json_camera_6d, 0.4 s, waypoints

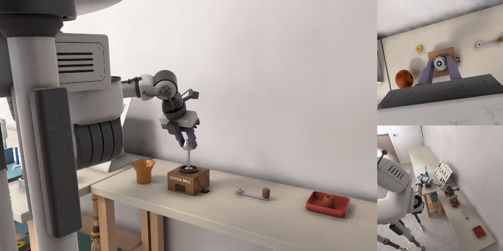R -2 57 1027, 28 75 60, 84 11 -53, 33. Base. Camera 425, -1 -98 -21
{"arm": {"position": [-0.002, 0.057, 1.027], "rotation": [0.465, -0.648, 0.603, 0.841, 0.110, -0.530], "gripper": 0.033}, "base": [0.000, 0.000, 0.000]}

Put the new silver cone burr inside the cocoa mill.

{"arm": {"position": [-0.002, 0.076, 1.031], "rotation": [0.466, -0.648, 0.602, 0.841, 0.111, -0.530], "gripper": 0.000}, "base": [0.000, 0.000, 0.000]}
